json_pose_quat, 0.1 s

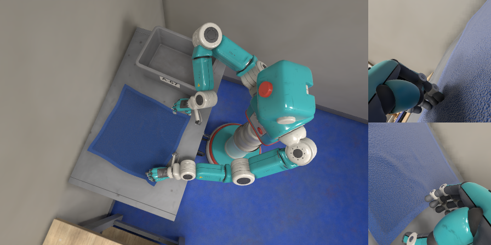R 324 -172 81, 4 6 -100, 82 -58 0, 41, tips 10 5 82, 13 56 83, 3 56 82, -8 57 80, -18 58 72. L 540 -24 11, 59 -20 -78, -74 26 -62, 0, tips 9 -52 68, 13 -23 78, 3 -26 79, -8 -28 80, -18 -30 72. Camera 439 87 1033, -11 -23 -97, -90 44 0
{"right": {"position": [0.324, -0.172, 0.081], "rotation": [0.017, -0.887, -0.460, -0.034], "gripper": 0.041, "thumb": [0.010, 0.005, 0.082], "index": [0.013, 0.056, 0.083], "middle": [0.003, 0.056, 0.082], "ring": [-0.008, 0.057, 0.080], "little": [-0.018, 0.058, 0.072]}, "left": {"position": [0.540, -0.024, 0.011], "rotation": [0.191, -0.547, 0.770, -0.268], "gripper": 0.000, "thumb": [0.009, -0.052, 0.068], "index": [0.013, -0.023, 0.078], "middle": [0.003, -0.026, 0.079], "ring": [-0.008, -0.028, 0.080], "little": [-0.018, -0.030, 0.072]}}

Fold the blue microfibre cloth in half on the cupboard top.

{"right": {"position": [0.325, -0.172, 0.081], "ring": [-0.008, 0.056, 0.080]}, "left": {"position": [0.539, -0.022, 0.007], "rotation": [0.188, -0.549, 0.770, -0.265], "thumb": [0.016, -0.064, 0.056], "index": [0.011, -0.008, 0.065], "middle": [0.004, -0.018, 0.074]}}
